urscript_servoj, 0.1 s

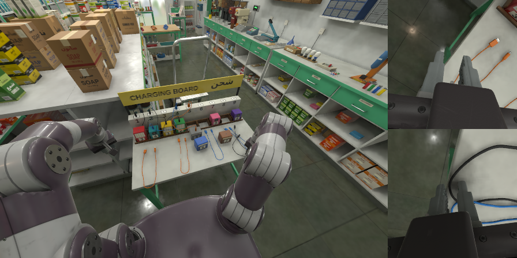R joints 48 33 49 65 0 34 -162, 346 -506 17, -1 0 -100, 91 42 0, 18. L joints 9 -4 44 87 -11 35 26, 475 276 234, 29 15 -95, 45 -89 -1, 25. Torso joints 700. Base. Camera 17 -24 774, 64 -19 -74, -29 -96 0
servoj([0.8371, 0.5678, 0.8466, 1.1388, -0.0022, 0.5931, -2.8359]) # right
rq_move(207) # right
servoj([0.1525, -0.0762, 0.7741, 1.5194, -0.1858, 0.6185, 0.4532]) # left
rq_move(186) # left
set_torso([0.700])
set_base([0.000, 0.000, 0.0000])

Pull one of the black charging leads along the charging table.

servoj([0.8360, 0.5741, 0.8481, 1.1360, -0.0022, 0.5883, -2.8347]) # right
